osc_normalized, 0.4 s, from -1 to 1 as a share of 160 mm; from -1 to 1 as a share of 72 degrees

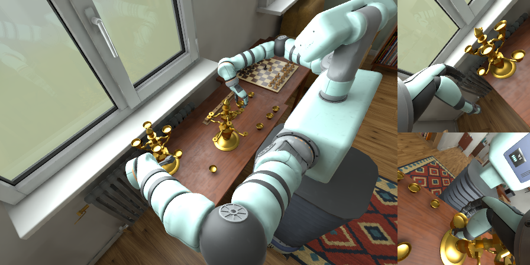R 401 -116 190, 0 1 -100, -98 20 0, 30, tips 13 17 104, 20 60 105, 5 60 105. L 414 475 314, 0 -1 -100, -100 0 0, 70, tips 12 2 105, 20 -80 105, 5 -80 105. Base. Camera 37 536 909, 46 -41 -79, -76 -64 -11

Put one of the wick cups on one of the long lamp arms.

[0.027, 0.097, -0.021, 0.005, 0.001, 0.005, 0.61, 0.000, 0.000, 0.000, 0.000, 0.000, 0.000, 0.000, 0.000, 0.000, 0.000, 0.000, 0.000, 0.000, 0.000, 0.000, -0.75, 0.000, 0.000, 0.000, 0.000, 0.000, 0.000, 0.000, 0.000, 0.000, 0.000, 0.000, 0.000]
